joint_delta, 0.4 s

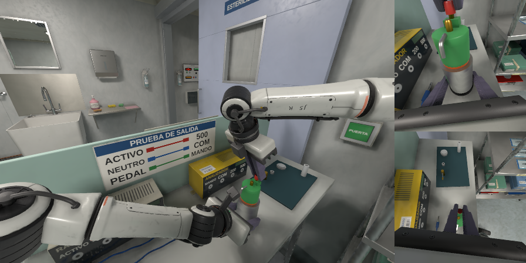R joints 128 41 -116 104 -83 104 134, 457 -315 1078, 8 -45 -89, -99 -16 -1, 13. L joints 91 -9 -115 84 -148 23 -105, 453 -291 915, 33 -76 -56, -92 -40 0, 67. Torso joints 361. Base. Camera 158 -26 1368, 89 -27 -37, -29 -96 0

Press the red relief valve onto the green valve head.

R499498500495503501496512 L506499498501508499500492 B500500500
